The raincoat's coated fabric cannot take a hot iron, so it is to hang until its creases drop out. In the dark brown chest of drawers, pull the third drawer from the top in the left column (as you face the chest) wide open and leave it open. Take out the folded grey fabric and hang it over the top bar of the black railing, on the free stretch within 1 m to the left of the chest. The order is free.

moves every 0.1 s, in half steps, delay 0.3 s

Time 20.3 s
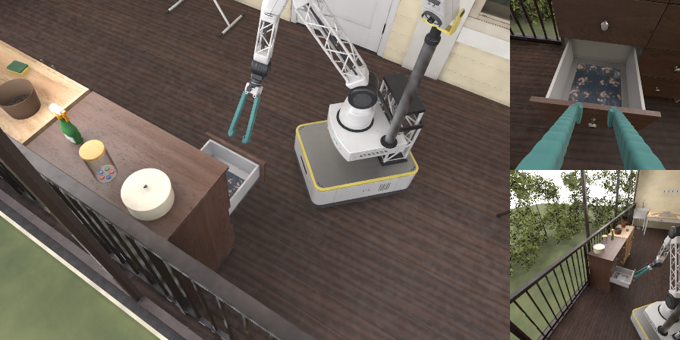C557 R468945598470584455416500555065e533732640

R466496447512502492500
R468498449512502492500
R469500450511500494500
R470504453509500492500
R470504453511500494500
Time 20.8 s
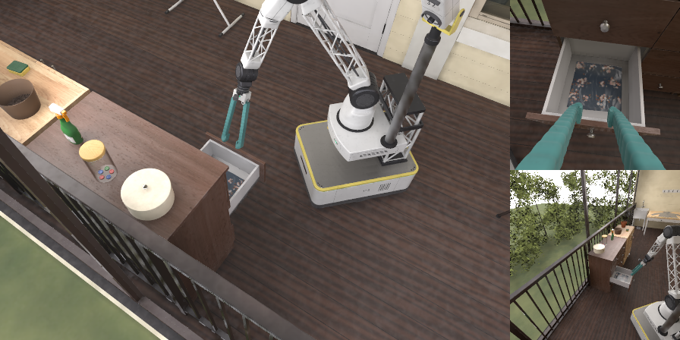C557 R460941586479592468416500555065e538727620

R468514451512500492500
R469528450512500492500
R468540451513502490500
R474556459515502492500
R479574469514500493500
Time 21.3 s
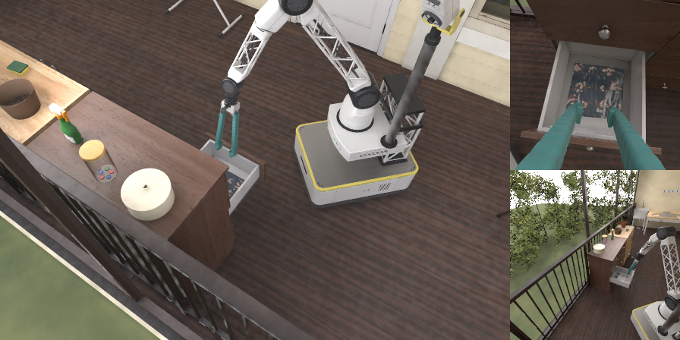C557 R451942573486597478416500555065e534731606

R489586482510500495500
R495588493508500497500
R500590497508500497500
R501590498508500497500
R500588500507500498500
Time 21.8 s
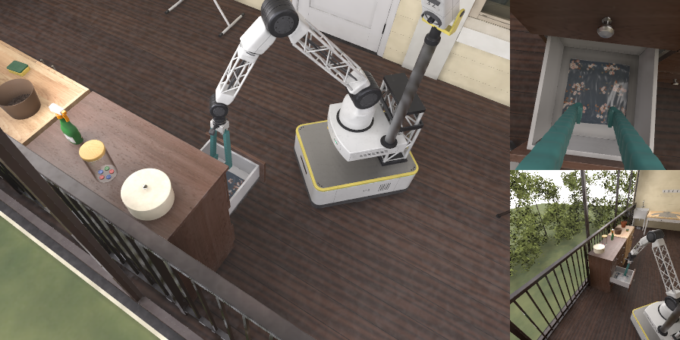C557 R445958564495599491416501555065e518746591

R500584503505500497500
R502568501505502497500
R500548500504500498500
R498522499
R500510500
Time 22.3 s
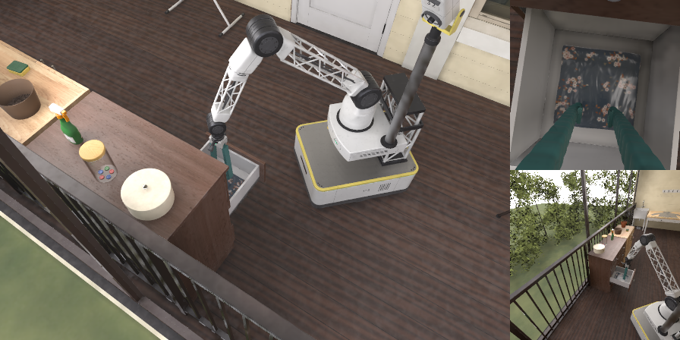C557 R445982563499600498416501555065e504763583

hold
hold
hold
R502502501
R502506501
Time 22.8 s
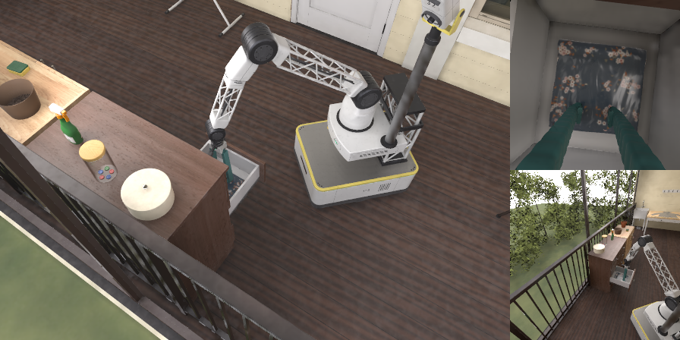C557 R445988563500600500416500555065e500768580

R500510500
R498510499
R500512500
R500512500
R500512500
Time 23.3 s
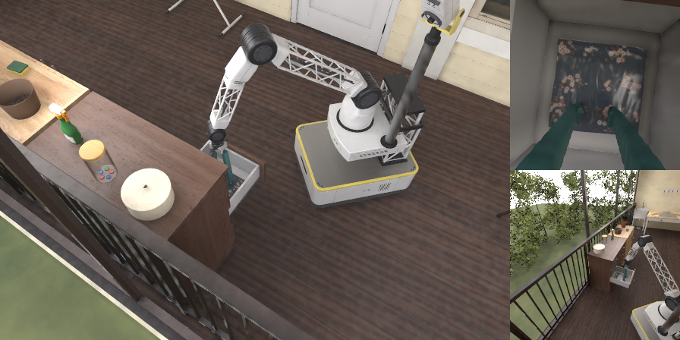C557 R445990563500600500416500555065e499769580

R500510500
R500512500
R500500500
R500498500
hold
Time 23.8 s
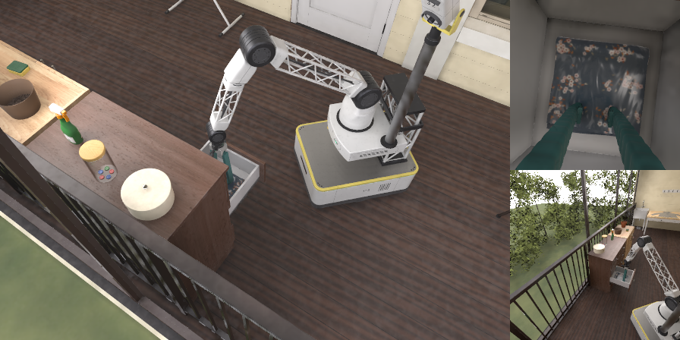C557 R445992563500600500416500555065e498771580

hold
hold
hold
hold
hold
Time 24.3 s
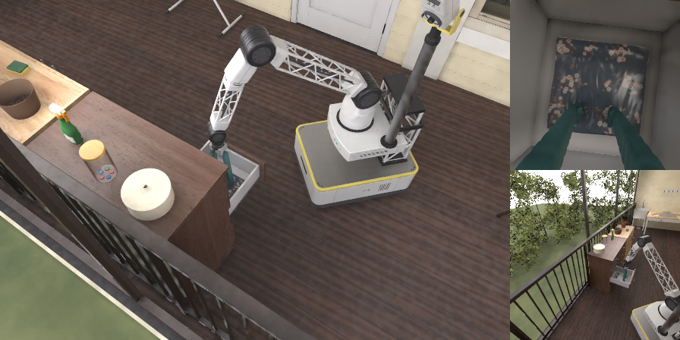C557 R445992563500600500416500555065e498771580

R500502500500500500490
R500502500500500500490
R500502500500500500490
hold
R500502500500500500490
R500502500500500500490
R500502500500500500490
R500502500500500500490
R502502501500500500490
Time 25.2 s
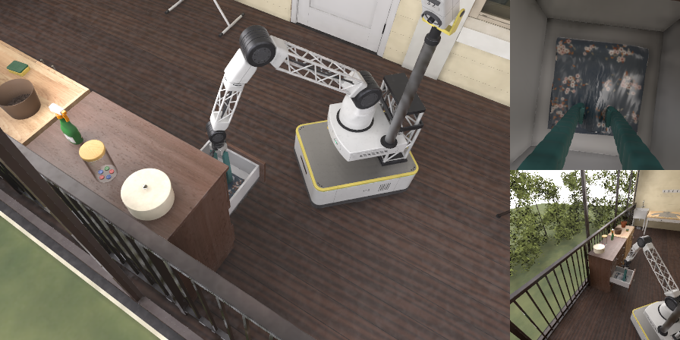C557 R445992563500600500416500555052e498771580

R502502501500500500490
R500502500500500500490
R500502500500500500490
R500502500500500500490
R500502500500500500490
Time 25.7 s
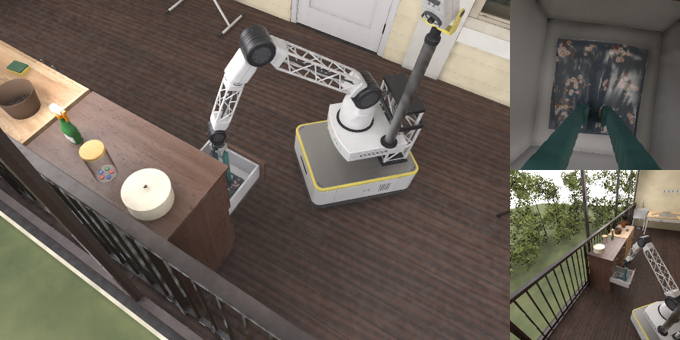C557 R445992563500600500416500555027e498771580

R500502500500500500492
R502502501500500500495
hold
hold
hold
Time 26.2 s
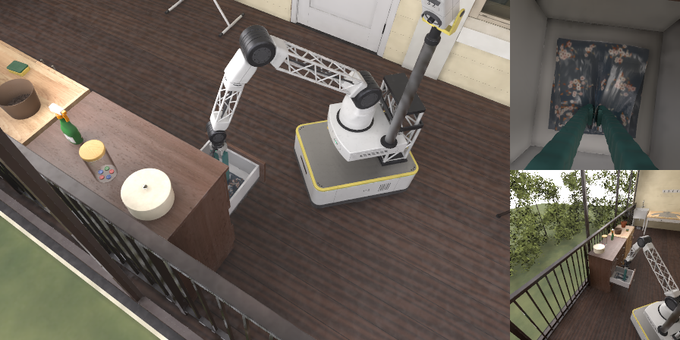C557 R445992563500600500416500555003e498771580

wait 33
R500500500
R500486500
R502466501
R502436501
R502414501
R502398501
R502390501
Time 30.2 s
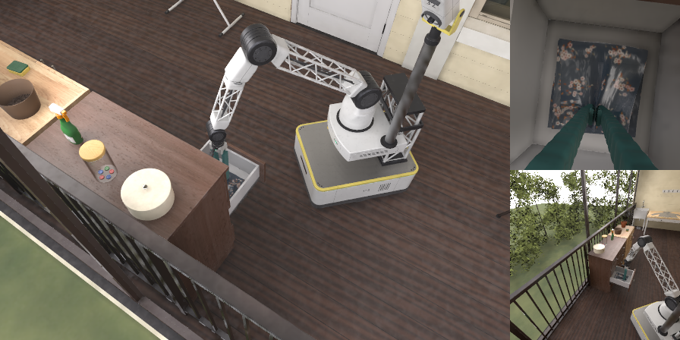C557 R445989564500600500416500555002e500768580

R502386501
R502386501
R502388501
R502386501
R500388503
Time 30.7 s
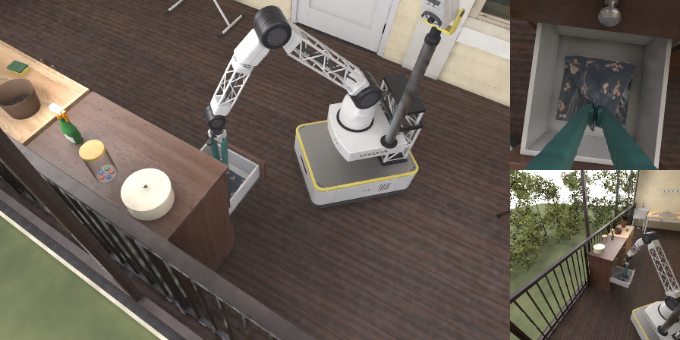C557 R446963564499600500416499555002e515750585

R500388503
R502388501
R502386501
R502386501
R502388501
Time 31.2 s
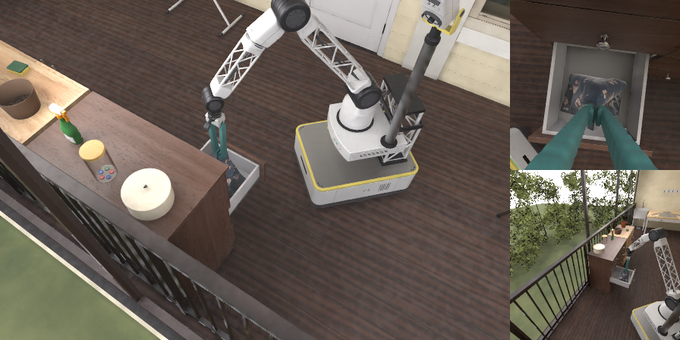C557 R446933564499600500416499555002e532735591

R506388500
R507388498
R508388497
R507388495
R510388495
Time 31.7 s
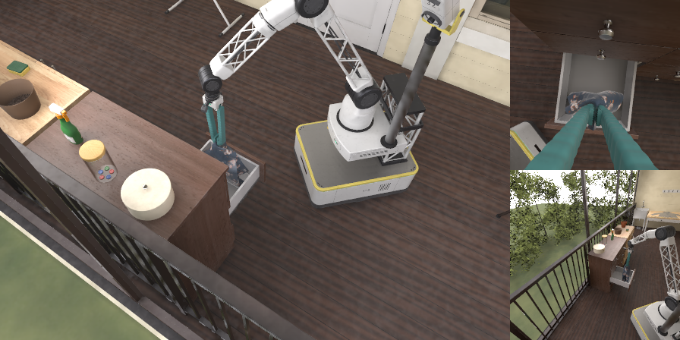C557 R447903565499600500416500555002e548724596

R514390493
R515390492
R516388490
R518390489
R522390487
